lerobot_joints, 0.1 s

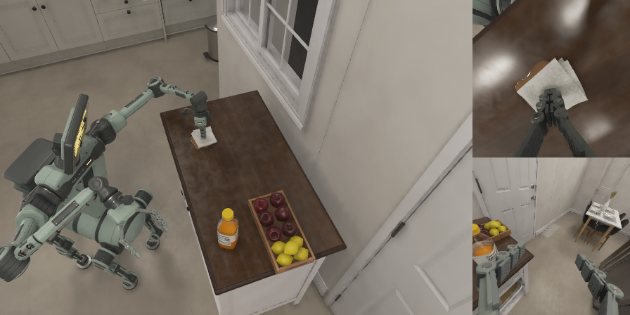R joints 134 43 -94 104 -113 92 72, 628 -223 1208, 84 -27 -47, -31 -95 0, 100. L joints 98 78 -75 101 95 -111 44, 468 444 929, 2 2 -100, -34 94 1, 0. Torso joints 268. Camera 1017 -536 2226, -22 56 -80, 93 37 1
{"right_j1.pos": 134.1, "right_j2.pos": 43.3, "right_j3.pos": -94.2, "right_j4.pos": 103.7, "right_j5.pos": -113.2, "right_j6.pos": 91.9, "right_j7.pos": 71.8, "right_grip.pos": 86, "left_j1.pos": 98.2, "left_j2.pos": 77.7, "left_j3.pos": -75.2, "left_j4.pos": 101.1, "left_j5.pos": 94.8, "left_j6.pos": -111.4, "left_j7.pos": 44.3, "left_grip.pos": 0, "t1.pos": 267.6}

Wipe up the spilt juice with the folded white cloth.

{"right_j1.pos": 134.1, "right_j2.pos": 43.3, "right_j3.pos": -94.2, "right_j4.pos": 103.6, "right_j5.pos": -113.2, "right_j6.pos": 91.9, "right_j7.pos": 71.8, "right_grip.pos": 86, "left_j1.pos": 97.7, "left_j2.pos": 77.5, "left_j3.pos": -74.9, "left_j4.pos": 102.9, "left_j5.pos": 96.9, "left_j6.pos": -111.6, "left_j7.pos": 47.0, "left_grip.pos": 0, "t1.pos": 267.4}
